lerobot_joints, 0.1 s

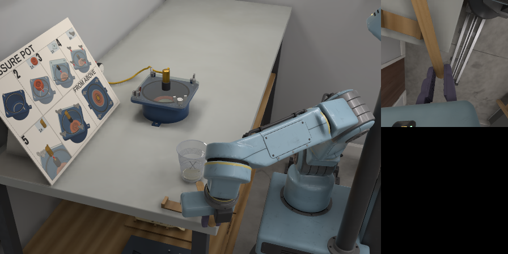R joints 78 -39 121 72 -16 110 -104, 260 487 42, 11 -21 -97, -90 -44 -1, 17. Torso joints 256. Camera 132 1173 732, 22 -81 -55, -96 -29 3
{"j1.pos": 77.8, "j2.pos": -39.0, "j3.pos": 121.5, "j4.pos": 72.2, "j5.pos": -15.8, "j6.pos": 109.8, "j7.pos": -103.6, "grip.pos": 23, "t1.pos": 255.9}

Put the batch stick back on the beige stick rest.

{"j1.pos": 82.3, "j2.pos": -43.3, "j3.pos": 119.5, "j4.pos": 65.9, "j5.pos": -15.4, "j6.pos": 118.9, "j7.pos": -97.2, "grip.pos": 0, "t1.pos": 255.9}
